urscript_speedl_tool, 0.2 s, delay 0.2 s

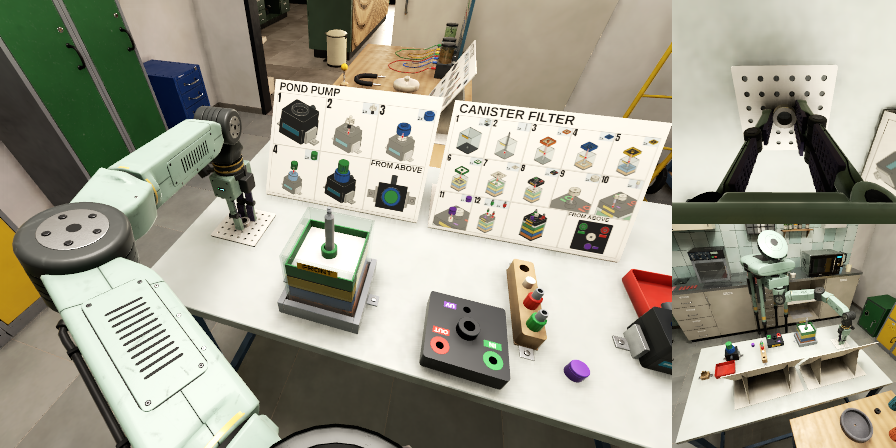R -231 532 581, -1 100 0, 32 0 95, 27. Base. Head 0 44. Camera 557, 0 69 73, 100 0 0

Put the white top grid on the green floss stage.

speedl(in_tool([-0.006, -0.004, -0.108, 0.00, 0.00, 0.00]), a=5)
rq_move(253)
set_base([0.000, 0.000, 0.00])
set_head([0.00, 0.00])
